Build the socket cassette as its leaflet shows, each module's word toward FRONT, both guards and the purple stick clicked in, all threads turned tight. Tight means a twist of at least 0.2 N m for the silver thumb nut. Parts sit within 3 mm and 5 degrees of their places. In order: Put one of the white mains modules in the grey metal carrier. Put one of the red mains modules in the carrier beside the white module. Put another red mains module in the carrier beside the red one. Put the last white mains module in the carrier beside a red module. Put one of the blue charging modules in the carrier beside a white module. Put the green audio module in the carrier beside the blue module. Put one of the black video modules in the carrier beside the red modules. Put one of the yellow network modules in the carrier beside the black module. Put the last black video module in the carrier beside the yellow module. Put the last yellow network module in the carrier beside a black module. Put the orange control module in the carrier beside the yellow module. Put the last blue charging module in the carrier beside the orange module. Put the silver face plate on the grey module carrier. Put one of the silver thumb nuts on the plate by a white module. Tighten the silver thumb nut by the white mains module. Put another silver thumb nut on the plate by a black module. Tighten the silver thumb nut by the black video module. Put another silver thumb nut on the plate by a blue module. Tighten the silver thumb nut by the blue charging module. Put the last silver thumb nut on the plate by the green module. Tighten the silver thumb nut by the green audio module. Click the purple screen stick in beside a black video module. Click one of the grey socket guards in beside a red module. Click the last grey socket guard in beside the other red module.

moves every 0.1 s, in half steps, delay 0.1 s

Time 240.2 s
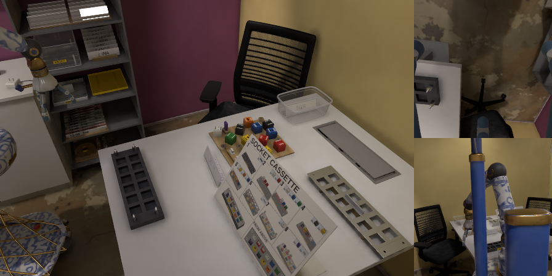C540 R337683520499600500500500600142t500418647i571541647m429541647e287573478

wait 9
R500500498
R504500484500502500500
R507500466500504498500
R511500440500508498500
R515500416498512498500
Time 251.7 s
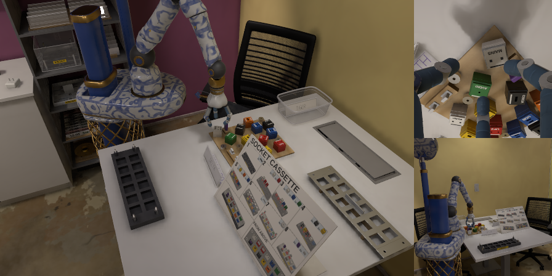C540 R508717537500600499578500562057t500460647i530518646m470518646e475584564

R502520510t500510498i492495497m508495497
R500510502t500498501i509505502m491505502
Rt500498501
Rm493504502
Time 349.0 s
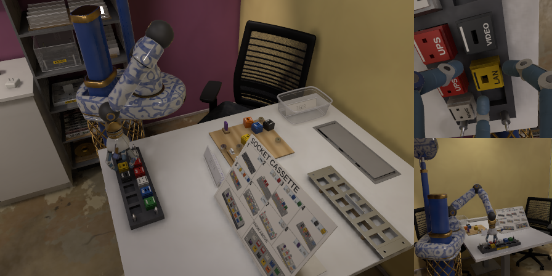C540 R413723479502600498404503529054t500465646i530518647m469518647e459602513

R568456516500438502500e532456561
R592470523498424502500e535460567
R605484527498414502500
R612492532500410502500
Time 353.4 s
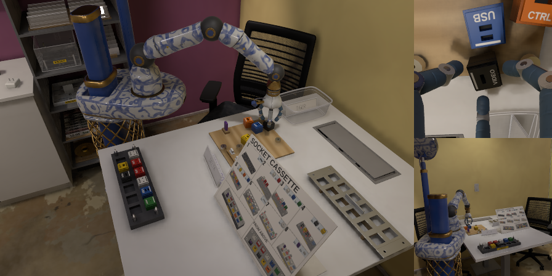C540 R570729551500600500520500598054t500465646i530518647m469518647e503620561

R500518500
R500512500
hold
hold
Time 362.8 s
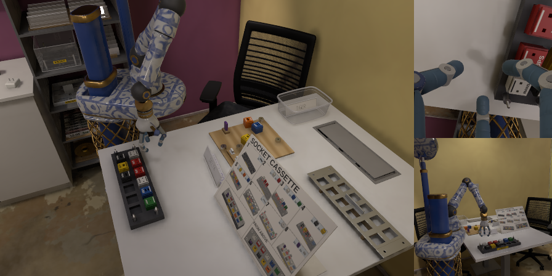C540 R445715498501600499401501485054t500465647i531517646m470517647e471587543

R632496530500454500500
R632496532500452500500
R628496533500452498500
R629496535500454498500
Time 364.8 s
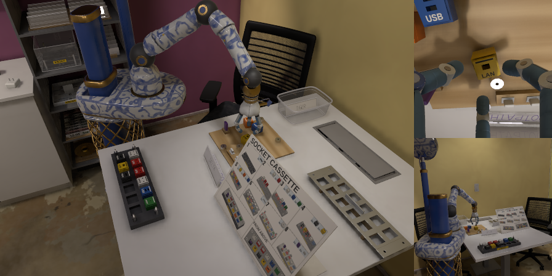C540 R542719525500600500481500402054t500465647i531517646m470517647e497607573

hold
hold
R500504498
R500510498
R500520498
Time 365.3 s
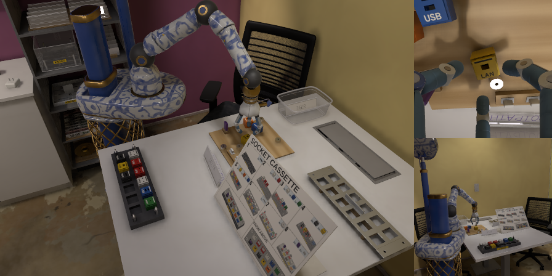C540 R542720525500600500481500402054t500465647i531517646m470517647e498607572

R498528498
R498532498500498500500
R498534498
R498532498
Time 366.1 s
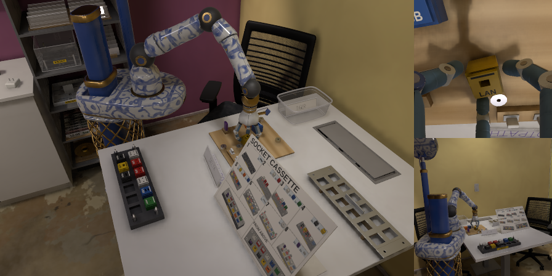C540 R541731525500600500481500402054t500465647i531517646m470517647e501613570

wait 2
Rt500505500i496498500m504498500
hold
Rt500505500i496498500m504498500
Rt500505500i496498500m504498500
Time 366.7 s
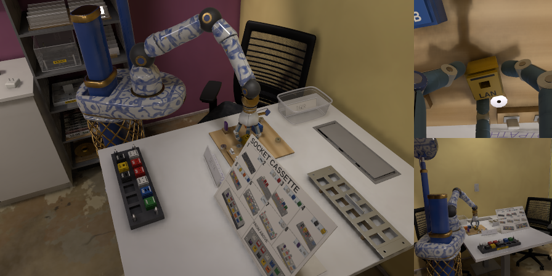C540 R542731525500600500481500402047t500469647i528516647m473516647e501613570

Rt500501500i499500500m501500500
Rt500504498i495497498m505497498
Rt500509497i489493496m511493496
Rt500513495i484491493m516490493
R500496500i485491494m515491494
R500490500
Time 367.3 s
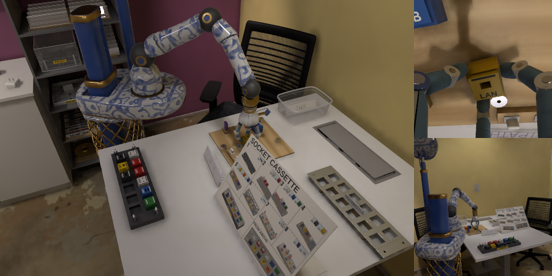C540 R542731525500600500481500402042t500471646i525515646m474515646e501613570

R498476500
R498460498
R491446494
R477434486500502500500
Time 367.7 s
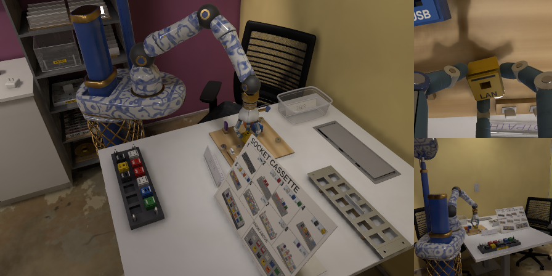C540 R541723524500600500481500402042t500471646i525515646m475515646e498608571

R457430476e466450502
R434436462500504500500e460448493
R413448449e458450482
R397464438500506502500
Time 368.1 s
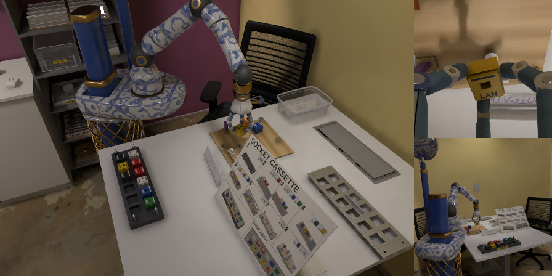C540 R528710517501600499479500402042t500471646i525515646m475515646e490597569

R386478434500506502500
R381488431500506502500
R381494429500504502500
R381498429500504502500i487491495m513490494
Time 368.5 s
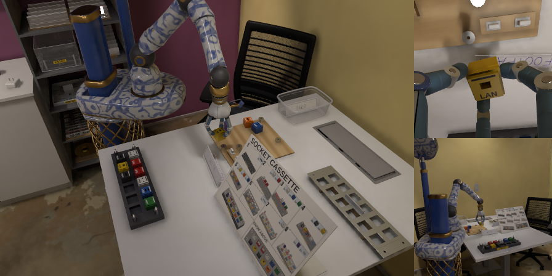C540 R503707502501600500475500403042t500471646i525515646m475515646e481590559

R383500431500506502500
R381502431498506500500
R383502433498506500500
R381502431500506502500
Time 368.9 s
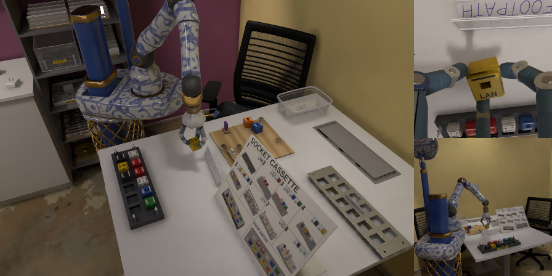C540 R478707488501600499471500404042t500471646i525515646m474515646e473587547

R383502431500506502500
R383502431
R381502433498504500500e467516435
R383502433498506500500
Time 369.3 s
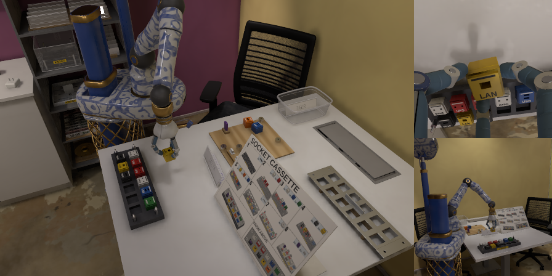C540 R453708473501600500468500405042t500471646i525515646m474515646e465590532

R385506432498506502500
R390512435498506502500
R399522442
R420538454498504500500
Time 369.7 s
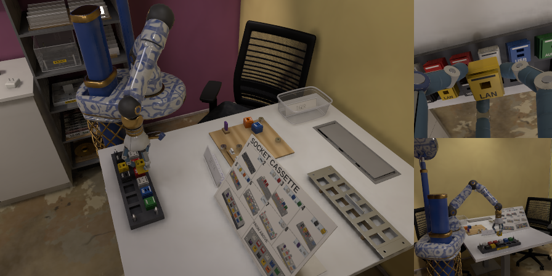C540 R429710460501600500465500406042t500471646i525515646m474515646e456596517

R443550466
R468554482498502500500
R486550492
R495536497
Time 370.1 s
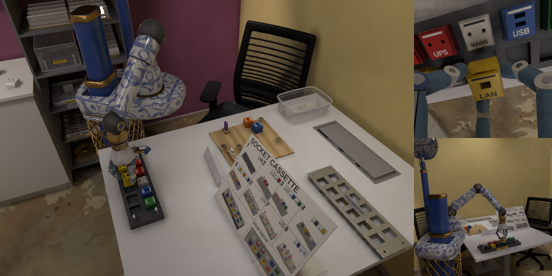C540 R421722455501600500463500407042t500471646i525515646m474515646e451605508

R500520498i487490495
R500508500
R502502502
hold
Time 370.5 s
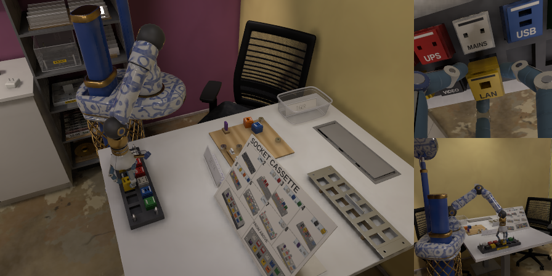C540 R421724455501600499463499407042t500471646i526514646m474515646e451606507

hold
R500500500
R498506498
R498510498502500498500
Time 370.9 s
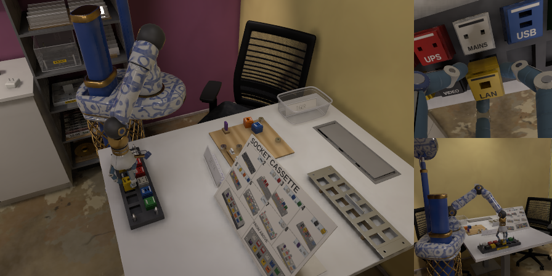C540 R421725455501600499463499407042t500471646i526514646m474515646e451606507

R500510498
R500510500
R500510500
R500512500
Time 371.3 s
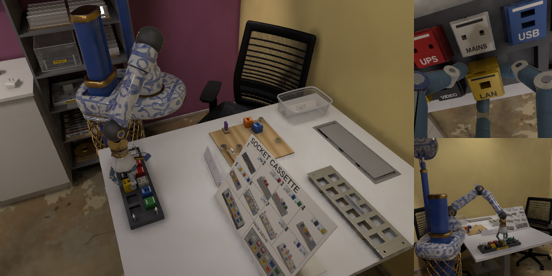C540 R421727454502600500463500407042t500471646i526514646m474515646e450608505

R502512500
R502510500
R500510500
R500510500
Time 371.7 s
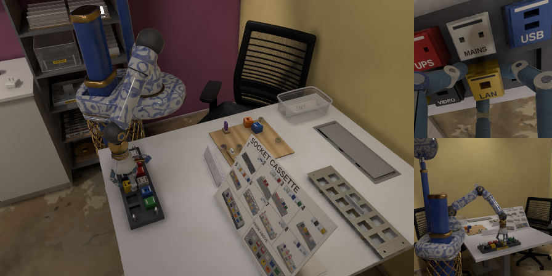C540 R421730454502600500463500407042t500471646i526514646m474515646e450610504

R500506500
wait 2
Rt500506498i494495498m506495498
Rt500501500i499500500m500500501
Rt500499500i501500500m499500500
R500502502t500498500i501501500m499501500
Rt500498500i502501500m499501500
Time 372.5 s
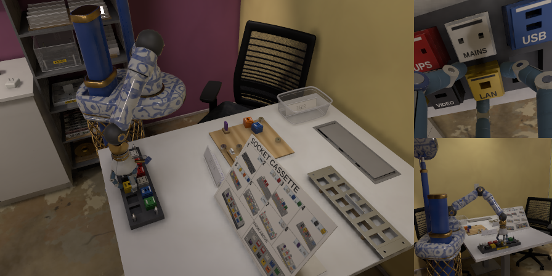C540 R421730454502600499463500407046t500469647i527515646m473516646e450610504

Rt500497500i502501500m498501500
R500500500i503501500m497501500
Ri502501500
Rt500499500m499501500
Rt500499500
R500494500
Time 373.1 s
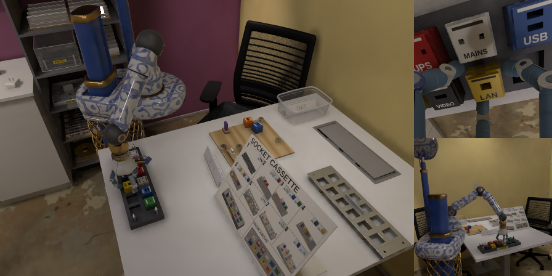C540 R421731454502600500463500407053t500466647i530517647m470517646e450610504

R500488500t500499500m499500500
R503474504500498500500
R507460507500492500500
R522450518500482500500
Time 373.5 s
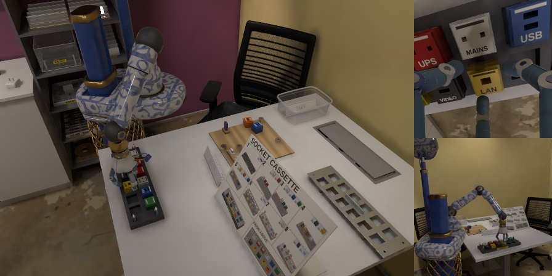C540 R421725455502600499465500406054t500465647i530517647m470517646e450606506

R539448531500468502500
R560456548500456502500e527448556
R579470564500444500500e528450562
R592482576500436500500
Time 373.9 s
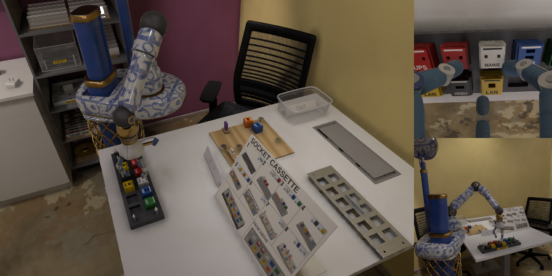C540 R433717465501600499496499400054t500465647i530517647m469517646e455595518

R596490579500434502500
R601496581500434502500
R603498582502434500500
R601496583502434500500
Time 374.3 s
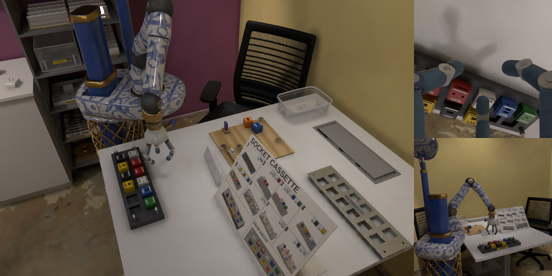C540 R454715482501600499543498410054t500465647i530517647m469517646e459587531

R601496583502434500500
R599496581500436500500
R599498583500434500500
R601498583500434500500
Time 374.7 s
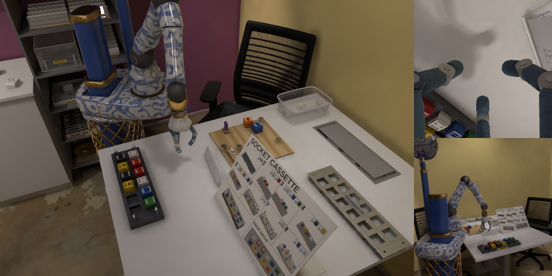C540 R476714499501600499581499441054t500465647i530517647m469517646e464583543

R599496581502436502500
R601496581502434502500
R599498581500434500500
R599498581500436498500
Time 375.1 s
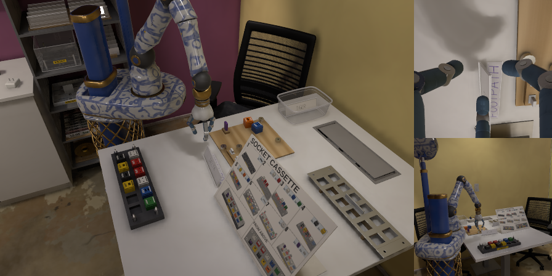C540 R497714517500600499599500486054t500465647i530517647m469517646e469583552

R599496581502436500500
R599496581502434500500
R599498581500436500500
R601498583500434498500e537520536
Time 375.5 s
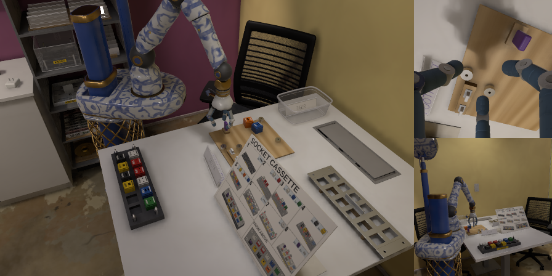C540 R518713534500600499594501534054t500465647i530517647m469517646e476586560

R599498583500434500500
R594500578502438500500
R586506569502444498500
R572514558502454498500
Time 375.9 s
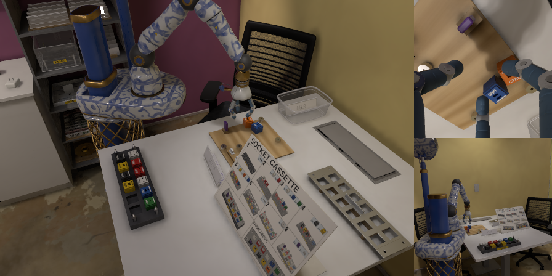C540 R539714551499600500569500573054t500465647i530517647m469517646e485592565

R551520541500466498500
R529522525500480498500
R514520512500492498500
R505514503
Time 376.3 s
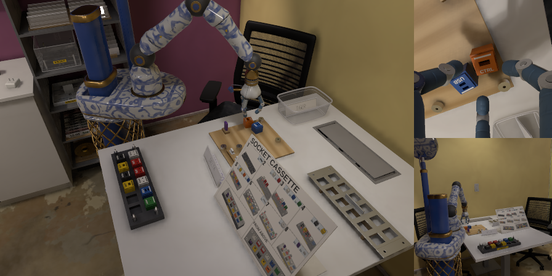C540 R546718557500600500555500583054t500465647i530517647m469517646e490597567

R500506500
hold
hold
hold
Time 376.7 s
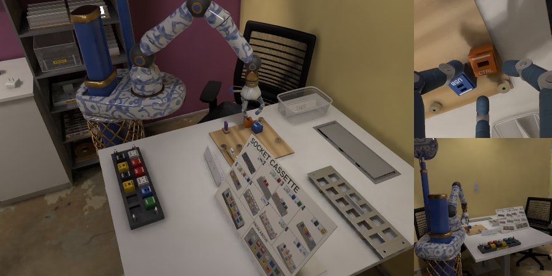C540 R546719557500600500555500583054t500465647i530517647m469517646e490597567

R500506498500498500500
R498512498
R498522498500498500500
R498530498502498500500
R498534498502498500500
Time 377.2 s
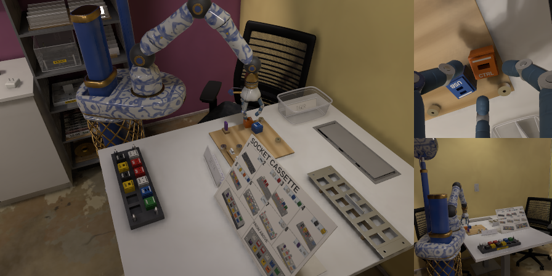C540 R546723557500600500554500584054t500465647i530517647m469517646e492600566

R497534496500498500500
R498530498
R500524500
R500516500
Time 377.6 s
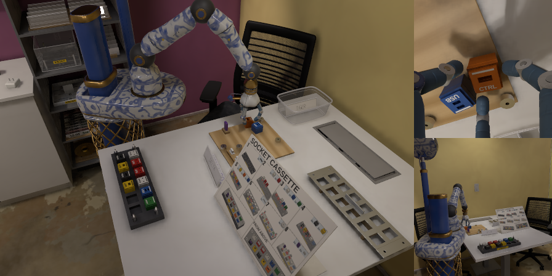C540 R545730556500600500553500585054t500465647i530517647m469517646e495604565

R500508500
R500504500
hold
hold
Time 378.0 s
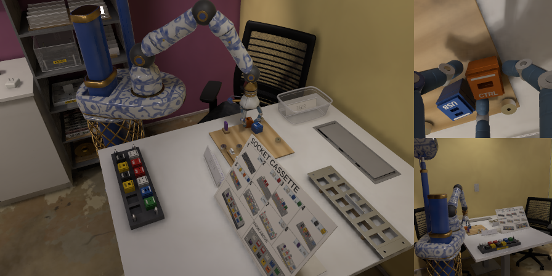C540 R546731556500600500553500585054t500465647i530517647m469517646e495605565

hold
Rt500505500i496498500m504498500
hold
Rt500505500i496498500m504498500
Rt500505500i496498500m504498500
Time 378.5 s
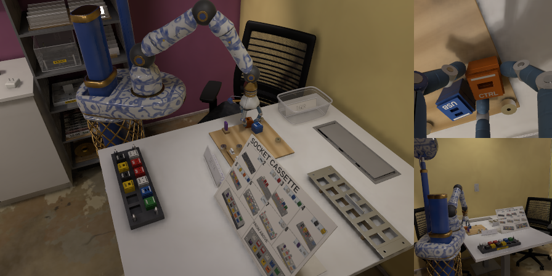C540 R546731556500600500553500585046t500469647i527516647m473516647e495605565

Rt500501500i499500500m504498500
Rt500503499i497498499m503498499
Rt500507497i491494496m508495497
Rt500512496i485491494m514492495
R500496500t500513496i484490494m515491494
R500488500t500512496i485491494
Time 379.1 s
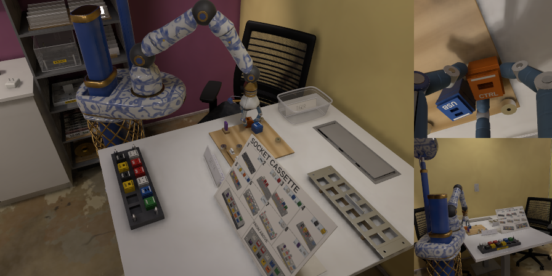C540 R546731556500600500553500585042t500471646i525515646m475515646e495604565

R498472498
R498456498500502500500i486491494
R490442492500510500500
R480430479500520500500
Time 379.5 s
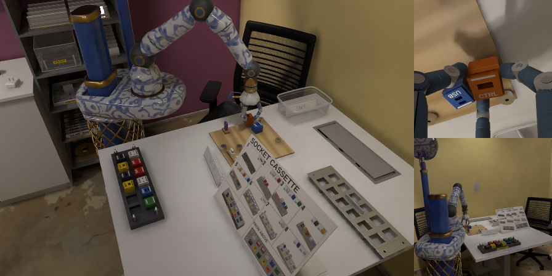C540 R545723556500600500556500583042t500471646i525515646m475515646e491599565

R462430462500532500500
R443438446500546502500
R425452429502558502500
R413470417502564502500
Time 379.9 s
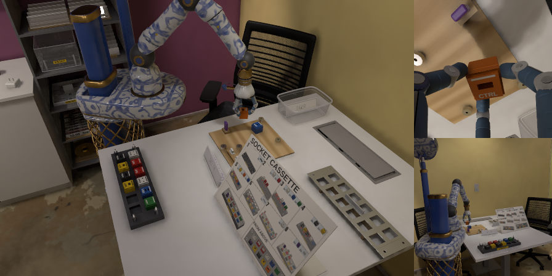C540 R533710545501600500579499561042t500471646i525515646m475515646e480588563

R408484410500566502500e458472482
R405490406500566502500e464478480
R403494406500566502500i487490494
R403498404500566502500
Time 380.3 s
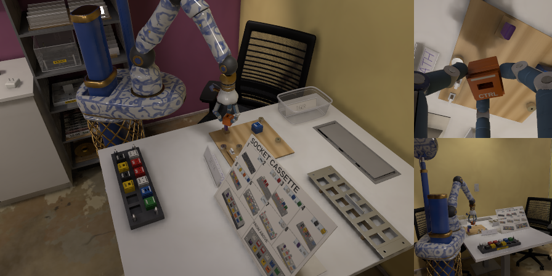C540 R513707525501600501599499517042t500471646i525515646m475514646e471582558

R403498406500566502500
R403498408500564502500
R405500408500564502500
R405500406500566502500
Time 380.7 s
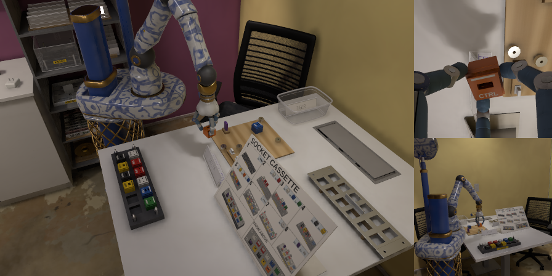C540 R493707506501600501595500468042t500470646i525515646m475515646e466581550

R405500408500564502500
R403502406498564500500
R403502406498566500500
R403502406500566502500
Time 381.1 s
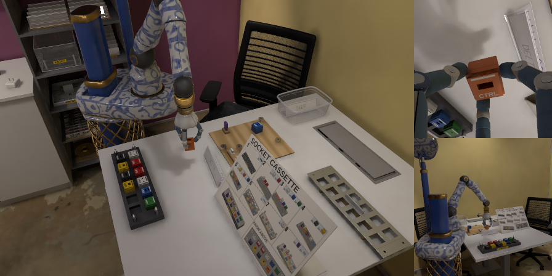C540 R472707486501600501569500427042t500470646i525515646m475515646e462584539

R403502408500564502500
R403504408498566502500
R403504406498566502500e494542438
R405502408500564500500e492548434
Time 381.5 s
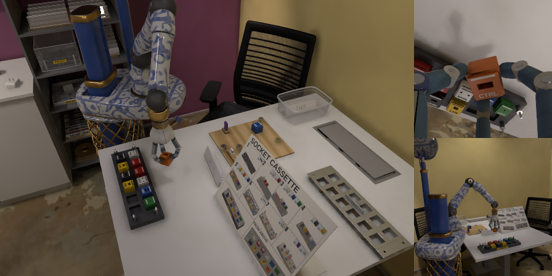C540 R451708466501600502526502404042t500470646i525515646m475515646e460591526

R408506412500564500500e483550432
R408514414498564502500m513491494
R420528423498558502500
R438544441498548500500
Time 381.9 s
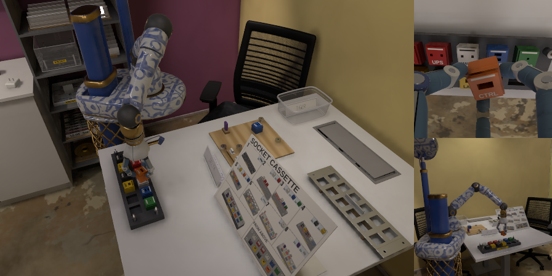C540 R432711448501600502481503402042t500470646i526515646m475514646e456604511

R460554459498534500500
R479554477498520500500
R492548491498510500500
R500534498
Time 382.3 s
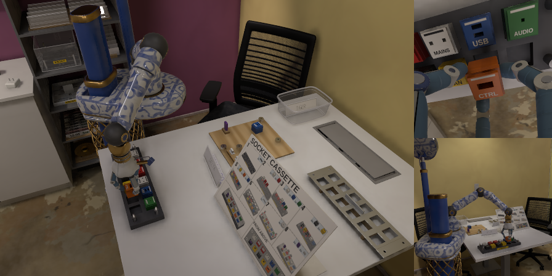C540 R426722442501600502463503407042t500470646i526515646m475514646e453614503

R502518500
hold
hold
R500500500
hold
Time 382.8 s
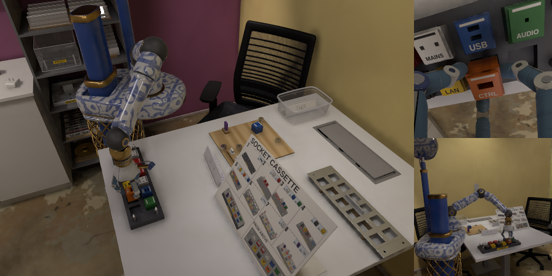C540 R426724442501600502463502407042t500470646i526515646m475514646e453615502

Ri487490495
R500500498498502502500
R497504496
R500506498
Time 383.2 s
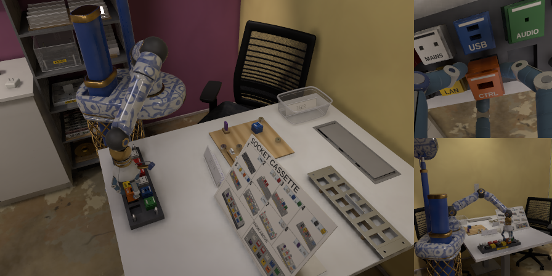C540 R426725441500600501462501407042t500470646i526514646m475514646e453616502

R500508500
R500510500
R500512500i487489494m512491494
R500510500
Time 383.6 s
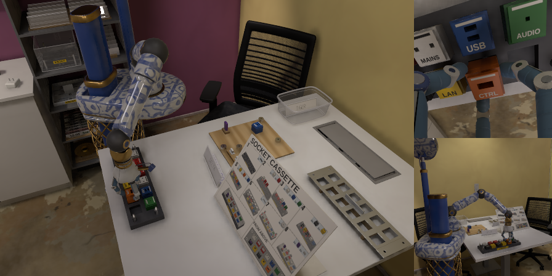C540 R426727441500600501462501407042t500470646i526514646m475514646e453617501

R500510500
R500510500
R500510500
R500510500
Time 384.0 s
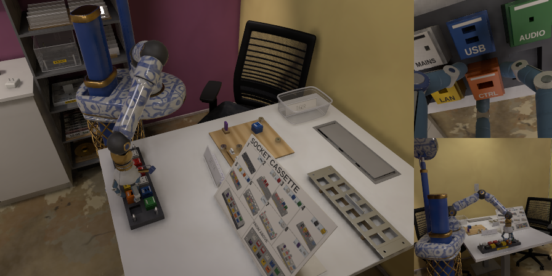C540 R426729441500600501462501407042t500470647i526514646m475514645e453618501

R500508500i486490494m511491495
hold
hold
Rt500507498i493495498m506495498
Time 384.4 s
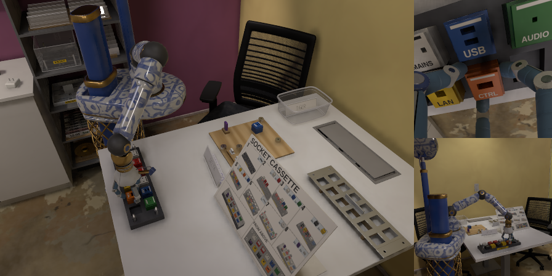C540 R426731441500600501462501407042t500470647i526514646m475514645e453619500

Rt500501500i500499500m501500500
Rt500499500i501500500m499501500
Rt500498500i502501500m499501500
Rt500498500i502501500m499501500
Rt500497500i502501500m498501500
